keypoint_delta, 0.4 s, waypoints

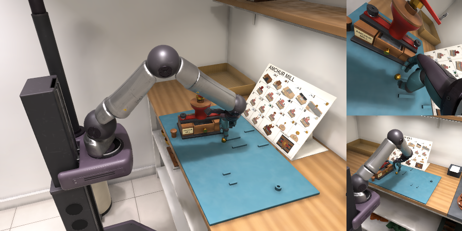R 195 690 982, 0 100 0, 0 0 100, 34, tips 14 23 124, 24 71 125, 6 71 125, -10 40 66, -21 39 60. Base. Camera 748, -3 51 86, 100 5 0

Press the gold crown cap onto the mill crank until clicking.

R499527501500499495500500504t500500500i501500500m500500499r500500499l500500500 B500500500
